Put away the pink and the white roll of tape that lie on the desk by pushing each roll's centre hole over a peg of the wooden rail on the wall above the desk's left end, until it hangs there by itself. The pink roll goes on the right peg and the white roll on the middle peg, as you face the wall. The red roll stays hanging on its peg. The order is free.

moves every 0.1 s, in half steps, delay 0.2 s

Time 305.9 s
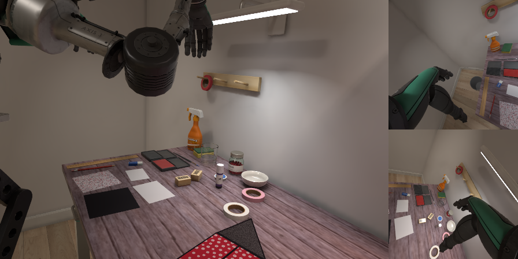C516 R499497447500600500521500598096t515488623i521606624m504606625r487607622l472604602e482505364 L397496502501600500479500402096t515512623i521394624m504394625r487393622l472396602e312479469

hold
R500504500 L500504500e500512500
R500516500e498524511 L500516500e509538501
R500530500e498546518 L500532500e515564502
R499544502e497560519 L501546503e517578504
R501554503e496566517 L501554503e515584502
R502556501e495566516 L502556501e515582502
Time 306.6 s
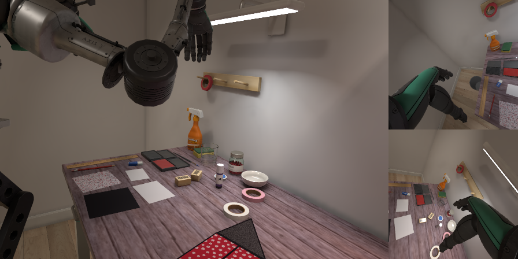C516 R499504447500600500521500598096t515488623i521606624m504606625r487607622l472604602e481514367 L397503502501600500479500402096t515512623i521394624m504394625r487393622l472396602e314491469

R500552500e496562514 L500552500e512576503
R498542499e499552513 L498542499e512566503
R498536499e501546513 L498538499e511558505
R500540500e500550514 L500540500e514560504
R500544500e498554515 L500544500e514566504
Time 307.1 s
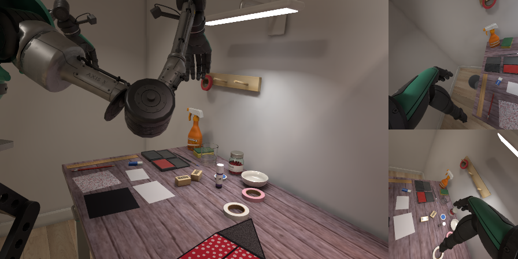C516 R500517447500600500521500598096t515488623i521606624m504606625r487607622l472604602e480530370 L397517502501600500479500402096t515512623i521394624m504394625r487393622l472396602e317511470

R500542500e499552513 L500540500e517564504
R499534497e502546515 L498534499e518562505
R499522497e505538518 L499522497e521554504
Re503520514 L499506497e520534499
Le511512498
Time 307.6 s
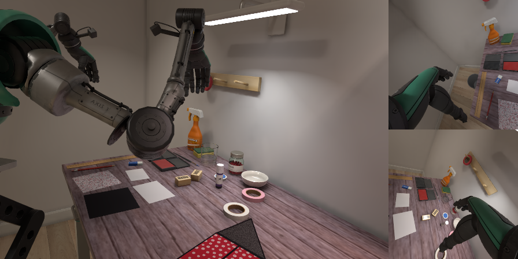C516 R500527447500600500521500598096t515488623i521606624m504606625r487607622l472604602e480543374 L397527502501600500479500402096t515512623i521394624m504394625r487393622l472396602e322527472

R499498497
hold
hold
R519518503500510500500e499498480
R542536505500522500500e499494461 L500502500
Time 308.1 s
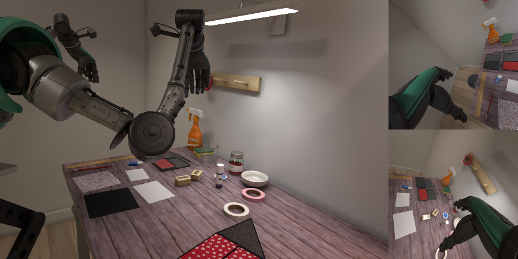C516 R500527447500600500521500598096t515488623i521606624m504606625r487607622l472604602e481544375 L397526502501600500479500402096t515512623i521394624m504394625r487393622l472396602e323529471

R560546507500532500500e498496463
R567552507500536500500e495504478
R571554507500538500500
R572556510501538498500
R572556510501538498500
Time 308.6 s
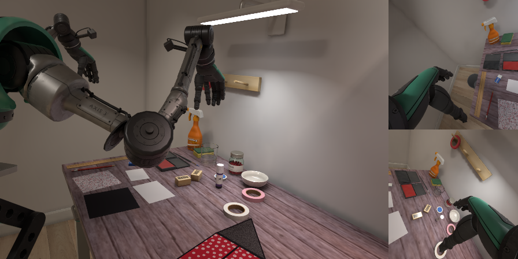C516 R517540449499600500550501587096t515488623i521606624m504606625r487607622l472604602e480543368 L397526502500600500479500402096t515512623i521394624m504394625r487393622l472396602e323529471

R571556507501538498500
R572556506501538498500e495510511
R571556507501538498500
R570556509500538500500
R571558507500538500500
